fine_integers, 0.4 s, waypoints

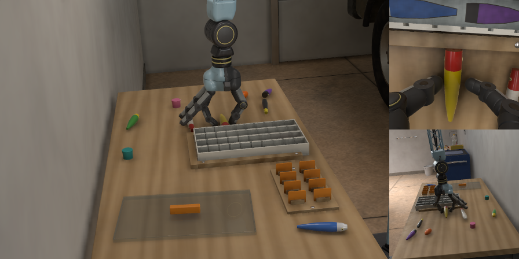R 503 -336 24, 3 -1 -100, 92 -38 3, 33, tips 0 -29 176, 30 125 157, 0 27 178, -30 124 158. Camera 1320 1208 723, -39 -84 -38, -89 45 -7
50253,-33584,2441,25925,17334,285,3306,0,-2935,17571,3034,12481,15694,0,2701,17798,-3034,12385,15783

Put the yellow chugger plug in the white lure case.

50010,-33430,2317,25850,17447,288,827,0,-2206,17571,3034,12472,15634,0,1905,17799,-3034,12531,15708
